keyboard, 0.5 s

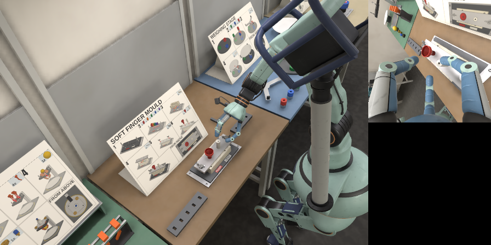R 38 1000 844, -59 60 -54, 41 80 44, 51, tips 0 -34 147, 29 17 147, -28 16 147. Base. Camera 1146, -9 73 68, 99 12 0

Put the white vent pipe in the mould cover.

> d48 r47 w8 z17
